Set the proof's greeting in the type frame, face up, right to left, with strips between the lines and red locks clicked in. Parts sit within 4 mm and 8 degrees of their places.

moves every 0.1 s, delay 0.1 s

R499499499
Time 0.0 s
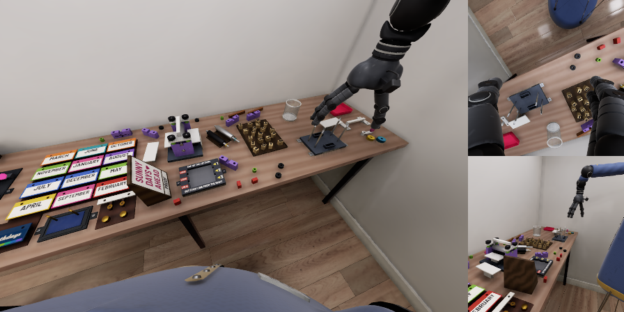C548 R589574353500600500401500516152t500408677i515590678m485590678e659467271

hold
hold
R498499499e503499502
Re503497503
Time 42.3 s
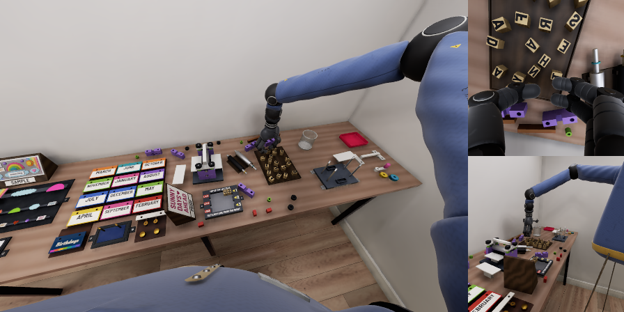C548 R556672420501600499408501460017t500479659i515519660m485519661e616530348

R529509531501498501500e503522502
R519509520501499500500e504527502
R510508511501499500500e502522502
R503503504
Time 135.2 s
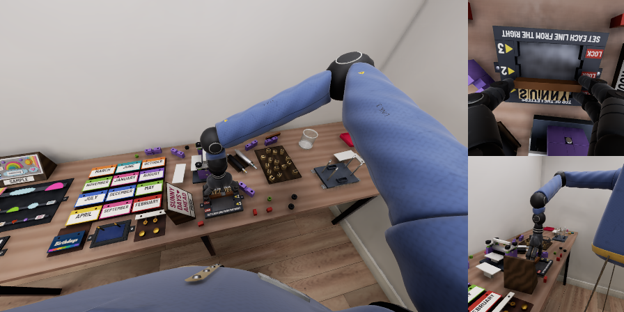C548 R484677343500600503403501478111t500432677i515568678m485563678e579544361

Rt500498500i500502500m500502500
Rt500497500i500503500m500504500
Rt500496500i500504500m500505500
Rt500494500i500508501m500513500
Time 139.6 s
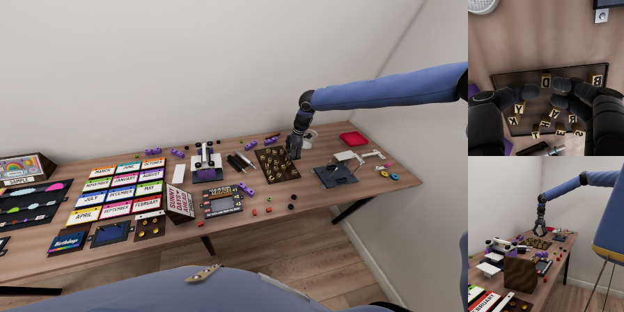C548 R582675407499600501507501400014t500481657i515517659m485517659e642533334

R499508500m500502501
R499511499
R499511499500499499500
R499508499
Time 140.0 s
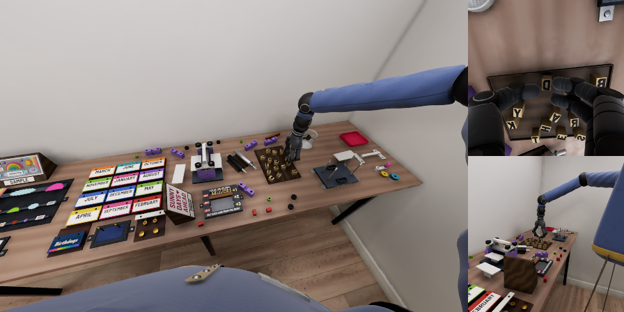C548 R582679407499600500507500400017t500479658i515519660m485519660e641536335

R498505499
hold
hold
hold
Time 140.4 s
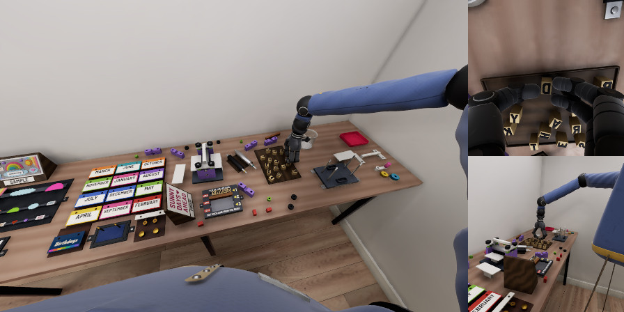C548 R582682407500600500508500400017t500479659i515519660m485519660e640537335

R499499499t500506500i500495500m500495500
hold
Ri500495500m500495500
Rt500500499i500499499m500499499
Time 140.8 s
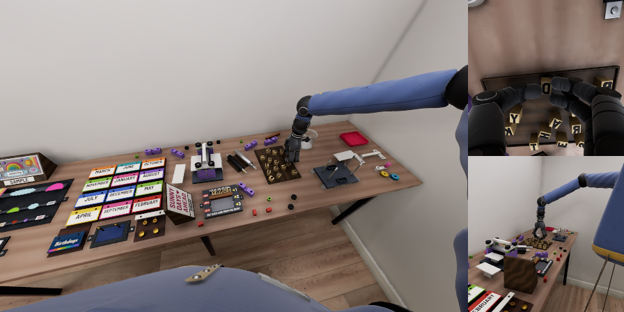C548 R582681408500600500508500400011t500482659i515516661m485516661e640537335

Rt500502498i500498498m500498498
hold
R499495499t500503498i500498499m500497499
R499489499i500497499
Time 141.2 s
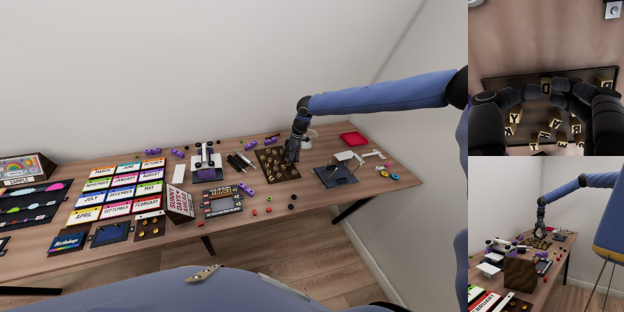C548 R582681407500600500508500400011t500482658i515516660m485516660e640536335

R499479499
R498470498
R489468492500495500500e498481498
R476474483499487500500e495481500
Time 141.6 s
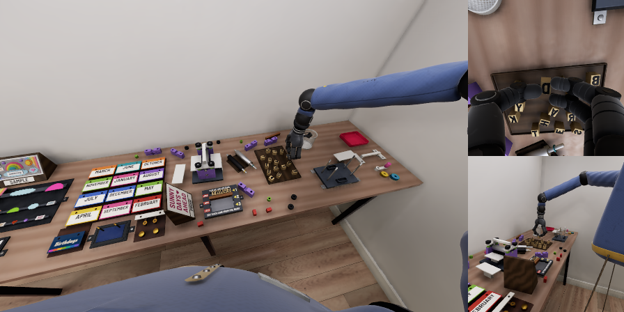C548 R580670406500600501511501401011t500482658i515516660m485516660e641529333

R464482474499481500500e490485504
R457490468500477500500e488489506
R453494465500475500500e484491509
R452495464499474500500
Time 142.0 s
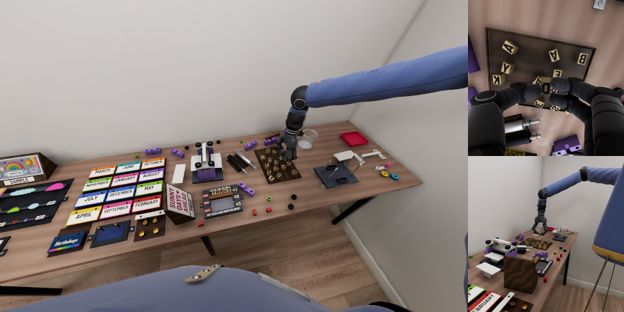C548 R563665393500600501543501410011t500482658i515516660m485516660e636522335

R451496464499473500500
R451497464499473500500
R452498464499474500500
R452498465500474500500e471494515
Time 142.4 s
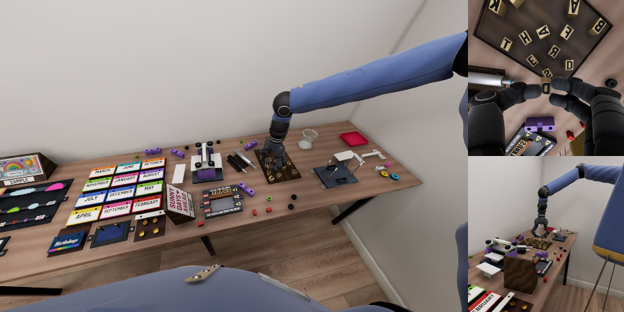C548 R543664377501600500576500435011t500482658i515516660m485516660e626519341

R451499464500473501500e468493515
R452500464499474500500
R452501464499474500500
R452502464499474501500
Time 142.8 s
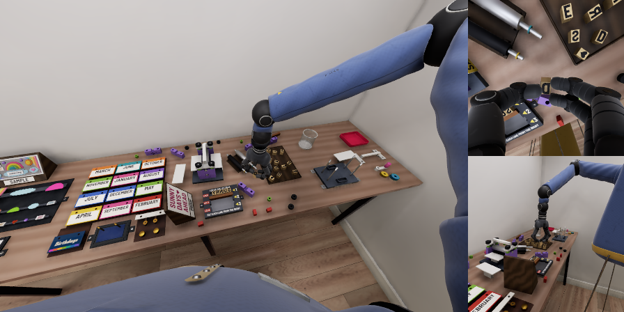C548 R522665361501600500596500471011t500482658i515516660m485516660e609516348

R452502464499474501500
R453503465500474500500e455501515
R457505467500477500500e455503513
R464508473500481500500e464507511
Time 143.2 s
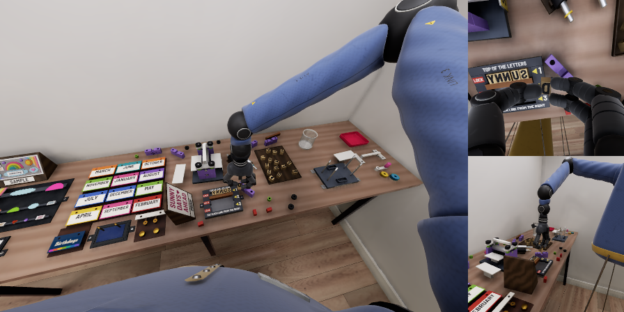C548 R502666346500600501600500509011t500482658i515516660m485516660e588517355

R475510481499486500500
R487512490499493500500
R496510496500498501500
hold
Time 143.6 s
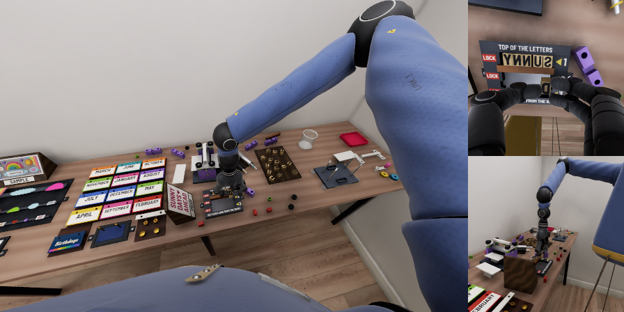C548 R496672340500600500597500523011t500482658i515516660m485516660e581521358

R499500499
hold
hold
hold
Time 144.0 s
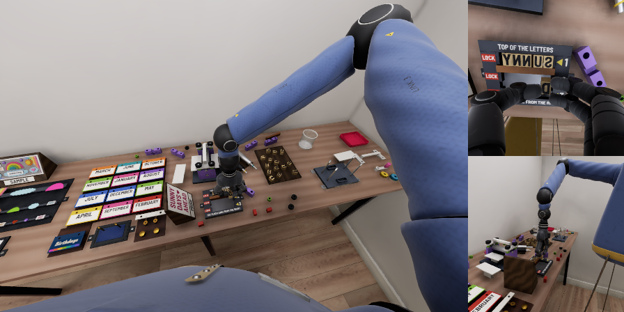C548 R495672340500600500597500523011t500482658i515516660m485516660e580522358

R499503498
R500508498
R500510498
R499510499501500499500
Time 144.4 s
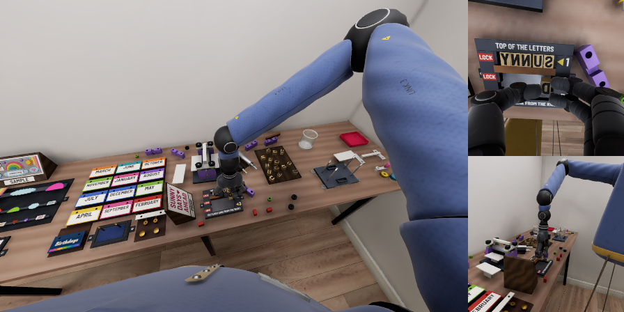C548 R496675340500600500597500523011t500482658i515516660m485516660e580524358

R498510500
R498509499
R500507499
R501504499
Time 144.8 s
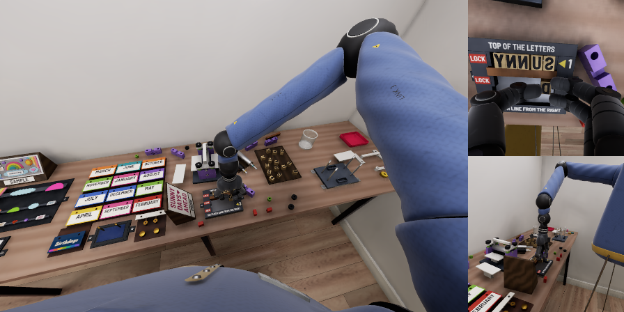C548 R496680340500600501597499523011t500482658i515516660m485516660e579528359

R501501500
hold
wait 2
Rt500502499i500499500m500498499
Rt500499500i500499500m500499500
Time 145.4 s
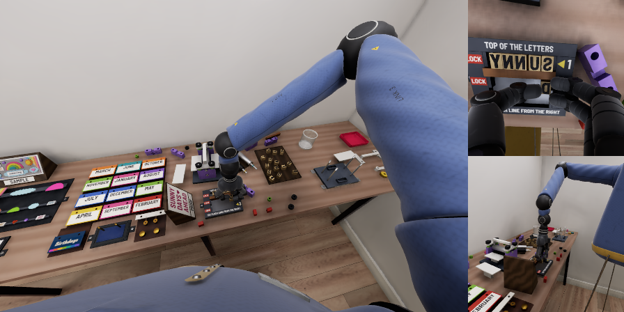C548 R496680340500600501597499523011t500482658i515516660m485516660e579528359

Rt500498500i500502500m500502500
Rt500497500i500503500m500503500
Ri500504500m500504500
hold
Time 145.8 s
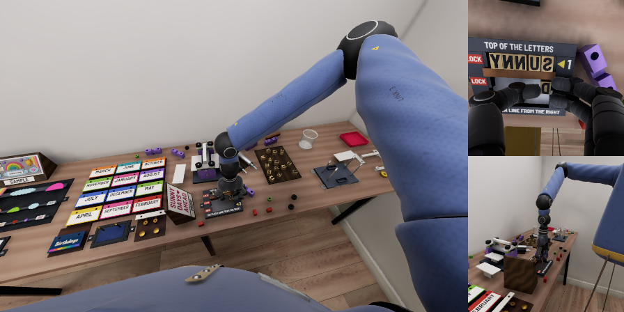C548 R496680340500600501597499523016t500479659i515519660m485518660e579528359

hold
hold
R498495499
R498488499
R504482504500501500500e510485495
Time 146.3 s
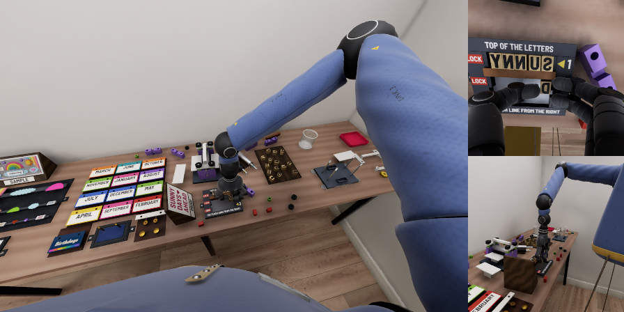C548 R496679340500600501597499523018t500479659i515520660m485520660e579527359

R513479513500502500500e521480492
R524482524500504500500e534484490
R535490536500506500500e543492489
R542496542499507500500e546495487
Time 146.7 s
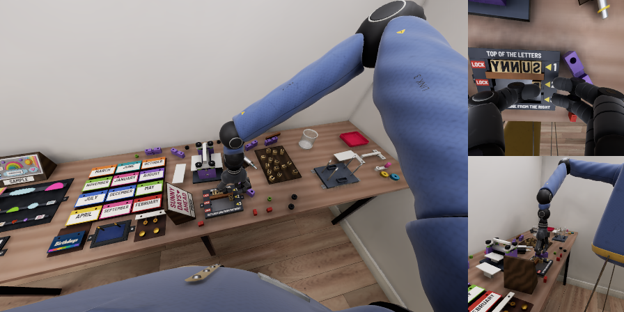C548 R504671348500600501598500518018t500479659i515520660m485520660e593519355

R543497543499507500500e540497487
R541497542500507500500e536497487
R540497542501507500500
R541498541501507499500
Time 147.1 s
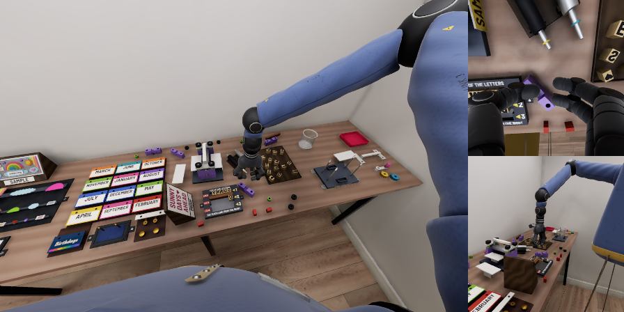C548 R523670368499600500600501507018t500479659i515520660m485520660e609518349

R541498541500507499500
R541499542500507499500e530514490
R541500542501506500500e529522491
R542501541501507500500
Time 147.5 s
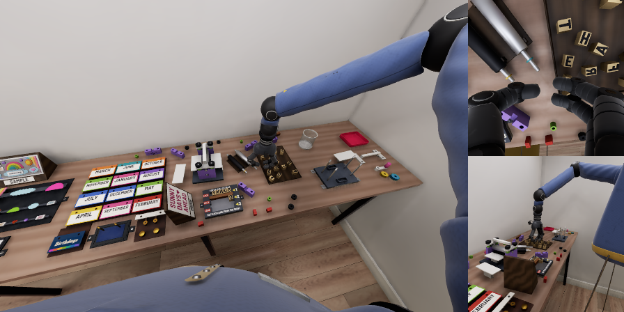C548 R542670387500600499600500497018t500479659i515520660m485520660e622522344

R542500542501507499500
R541501541501507499500
R540502542501507499500e510517498
R538503539501506499500e510524499
